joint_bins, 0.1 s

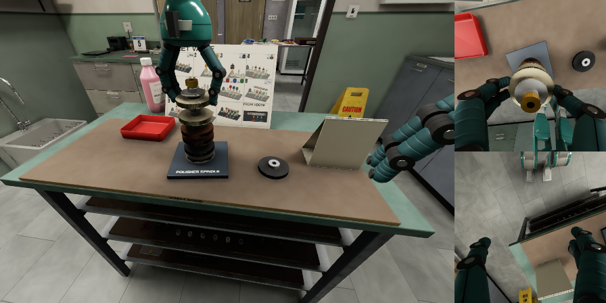R joints 98 56 -83 122 91 -79 -3, 370 -107 195, 0 0 -100, 0 100 0, 126, tips 0 -75 146, 12 74 147, -12 74 147. L joints 82 72 -71 106 90 -83 151, 462 268 184, 0 1 -100, 15 -99 -1, 65, tips 0 43 146, 12 -38 146, -12 -39 147. Torso joints 468. Base. Camera 184 41 305, 70 38 -60, 47 -88 0

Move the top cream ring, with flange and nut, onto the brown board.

128 128 128 128 128 128 128 255 128 128 128 128 128 128 128 128 128 131 130 130 128 132 124 128 100 128 128 128 128 128 128 128 128 128 128 128 128 128
